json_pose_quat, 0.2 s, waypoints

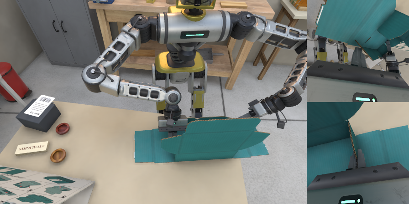R 457 -117 22, 54 0 -84, 0 -100 0, 2. L 369 178 38, 0 -70 -71, 43 -64 64, 0. Base. Camera 785 -211 681, -65 4 -76, 6 100 -1
{"right": {"position": [0.457, -0.117, 0.022], "rotation": [0.000, 0.960, -0.003, 0.281], "gripper": 0.002}, "left": {"position": [0.369, 0.178, 0.038], "rotation": [0.371, 0.903, 0.202, -0.085], "gripper": 0.000}, "base": [0.000, 0.000, 0.000]}

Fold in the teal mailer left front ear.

{"right": {"position": [0.457, -0.116, 0.020], "rotation": [-0.001, 0.960, -0.002, 0.281], "gripper": 0.000}, "left": {"position": [0.406, 0.152, 0.035], "rotation": [0.290, 0.931, 0.207, -0.077]}}
